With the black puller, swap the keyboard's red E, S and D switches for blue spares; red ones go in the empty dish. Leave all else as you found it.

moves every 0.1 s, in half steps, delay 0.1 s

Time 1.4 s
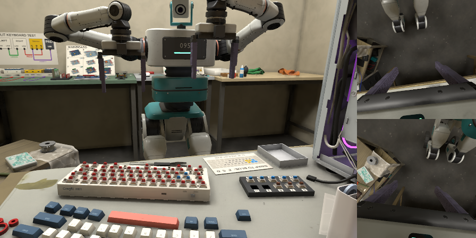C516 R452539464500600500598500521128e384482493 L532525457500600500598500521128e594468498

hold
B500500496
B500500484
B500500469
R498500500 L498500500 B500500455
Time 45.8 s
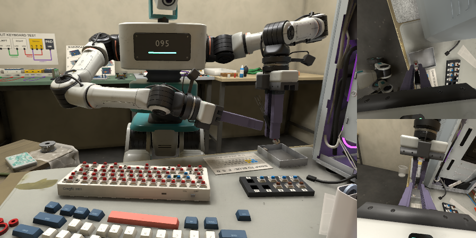C516 R556550401596526510514488402025e422532423 L566559401502599488514488402016e617482463

L499498502
hold
hold
hold
R504504501 L498506499
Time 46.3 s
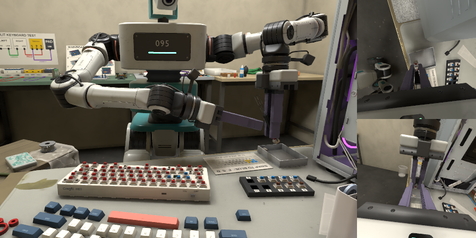C516 R556550401596526510514488402025e422532423 L566559401502599488514488402016e617482463

R510510501501500498500 L498512499
R516516503499500496500 L500522500
R519518506500500494500 L499526502
R517516505 L497522501
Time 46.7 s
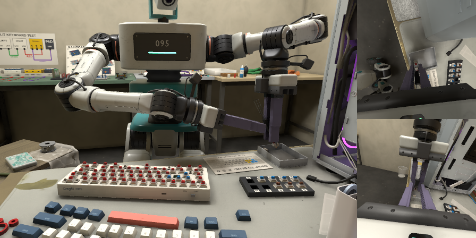C516 R559552402597524510513487402025e424534424 L566562401502599488514488402016e617483462

R511510504501500498500 L498516499
R506504500
hold
hold
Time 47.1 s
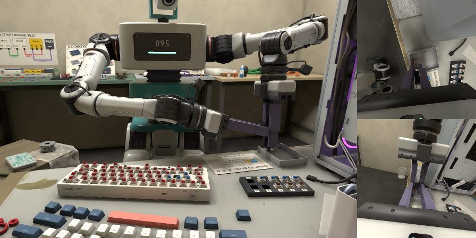C516 R561554402597522510513488402025e427537426 L566565401502599488514488402016e617484462

R499500502500500500474
hold
hold
R500500500 L500500500
hold
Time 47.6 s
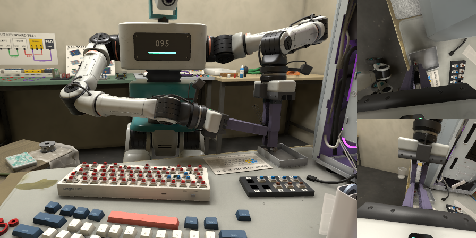C516 R561554402597522510513488402014e427537426 L566565401502599488514488402016e617484462

hold
L500500500500500500512
hold
hold
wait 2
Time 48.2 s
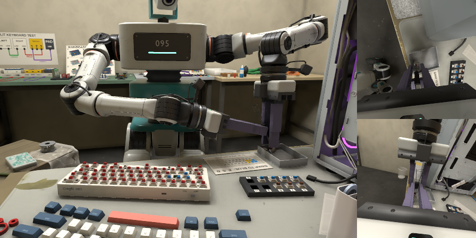C516 R561554402597523510513488402014e427537426 L566565401502599488514488402028e617484462

hold
R498496499 L500496500
R494490498 L500488500
R487482496 L498474499
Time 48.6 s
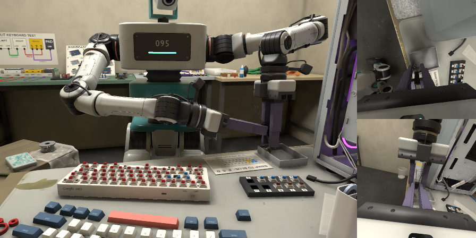C516 R561553402597522510513488402014e427537426 L566564401502599488514488402028e617484462

R479472493 L497462497
R464468487501500504500 L489460488
R443474474501504509500 L477470474502500501500
R425484464501506511500 L464484460
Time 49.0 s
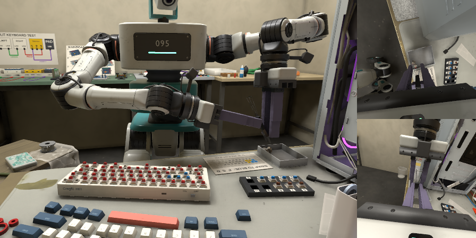C516 R554547400596525509512488402014e421533424 L564556399501599488514488402028e616482462

R413492456500506515500 L454494448502502501500e454472439
R408494452501506517500 L448500444504504501500
R407496450503508518500 L449500442
R407496450501508517500 L455502442502502501486
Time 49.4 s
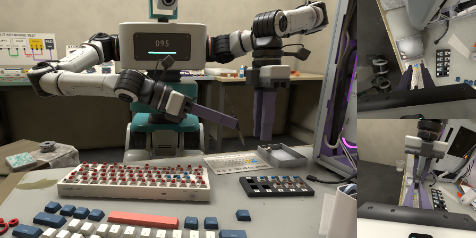C516 R534545389593536504508490401014e407523423 L553555388501600491512491401028e606476449

R404494451501508517500 L465504437504504501500
R405494449501508517500 L477508434506506502500
R405496449500508519500e457458512 L489512429506506500500
R405496449500508519500e460458513 L495516429506506500500
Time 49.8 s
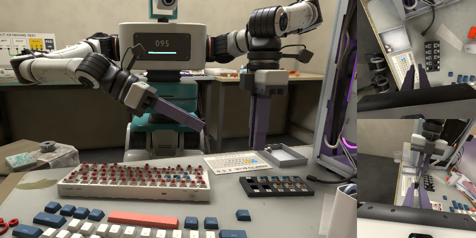C516 R513544378588548498503491400014e395516425 L547557374500600496509496400014e594477436

R405494449501508517500 L497518436506506502500
R406496452501508517500 L498520451502506501500
R410494453501508517500 L501522471500504500500
R426496462502508515500 L502520488
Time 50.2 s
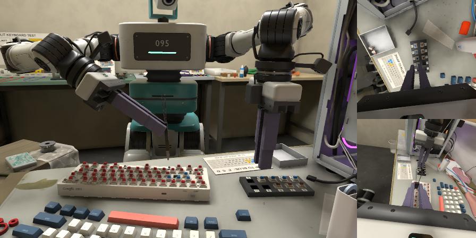C516 R491543367581559493497492400014e387508428 L546561361500600500504500400014e582482427

R450498474501506511500 L501516496
R473500485 L501510498
R490500493499500502500
hold
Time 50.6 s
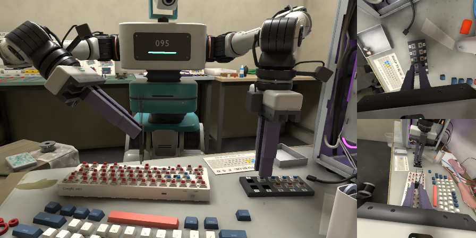C516 R482543362576564491495492400014e385505429 L546564360499600500504500400014e581484426

hold
hold
L500502500
L500506500
L499510502501500498500
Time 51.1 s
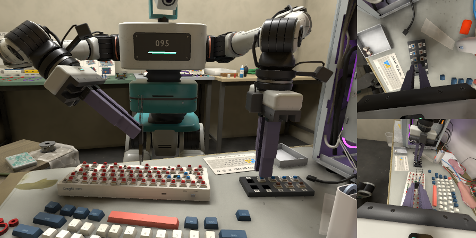C516 R482543362576564491495492400014e385505428 L546564360499600500504500400014e581484426

L499512502
L500508500
L500506500
hold
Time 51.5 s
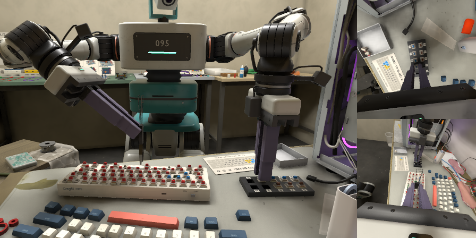C516 R482543362576564491495492400014e385505428 L546566360500600500504500400014e581485426

hold
L500500500500500500486
hold
hold
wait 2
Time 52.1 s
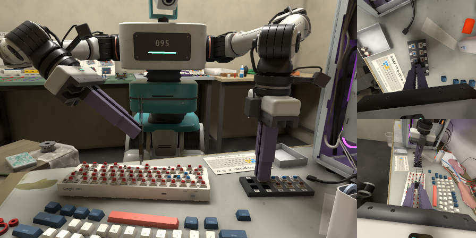C516 R482543362576564491495492400014e385505428 L546566360500600500504500400003e581485425

L500496500
L500492500
L500488500
L500486500
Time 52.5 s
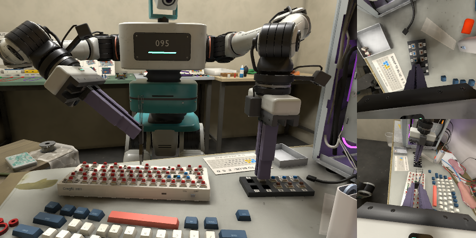C516 R482543362576564491495492400014e385505428 L546565360500600500504500400003e581485426

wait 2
L500500500
hold
L500498500
L500492500
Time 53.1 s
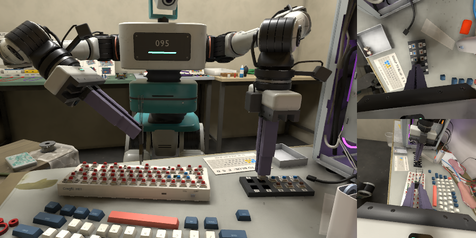C516 R482543362576564491495492400014e385505428 L546564360500600500504500400003e581484426

L498484499
L487476500
L473472500
L448478500498504499500
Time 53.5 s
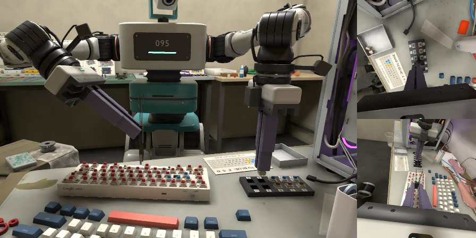C516 R482543362576564491495492400014e385505428 L545560360500600500504500400003e580483426

L427488500496506501500
L416494499494506500500
L413496498496504501500
L412498500496504501500
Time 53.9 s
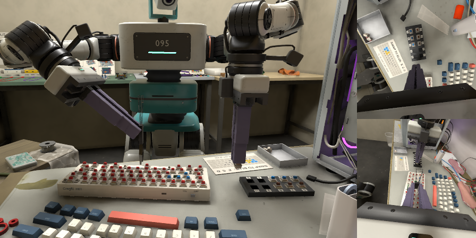C516 R482543362576564491495492400014e385505428 L530557360500600497501497400003e573481423

L412498500495506503500
L415496498495506503500
L421498498496504501500
L440506498496504501500e456498494
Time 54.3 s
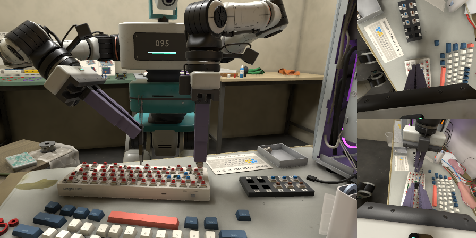C516 R482543362576564491495492400014e385505428 L510556360499600494497494400003e561481420

L463512499
L484510499
L496508499
L500506500
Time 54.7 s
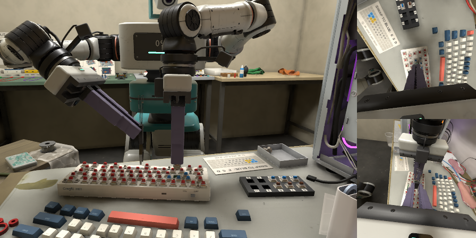C516 R482543362576564491495492400014e385505428 L501558360499600492495492400003e553481419

hold
hold
hold
L500504500
L500510500499502497500
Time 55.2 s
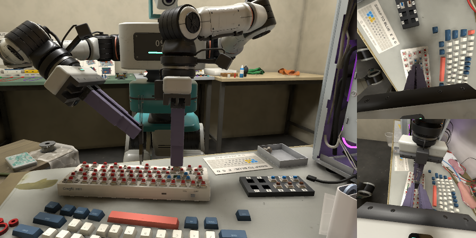C516 R482543362576564491495492400014e385505428 L501559360499600492495492400003e553481419

L500516500
L500516500
L501514498
L501512498
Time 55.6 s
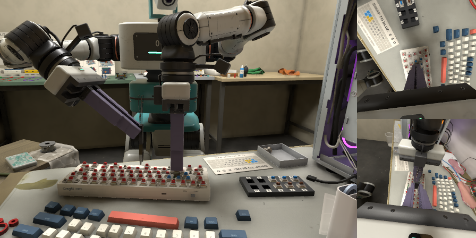C516 R482543362576564491495492400014e385505428 L501562360500600492494492401003e553483419

L498510499
L500506500
L500504500
hold
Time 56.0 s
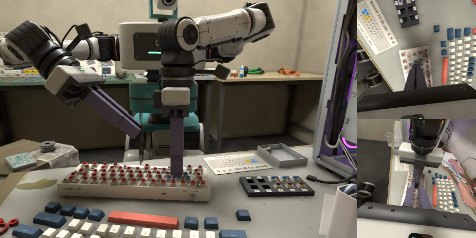C516 R482543362576564491495492400014e385505428 L501564360500600491494491401003e553484418

hold
L499508502
L501514504
R500500500 L501520504
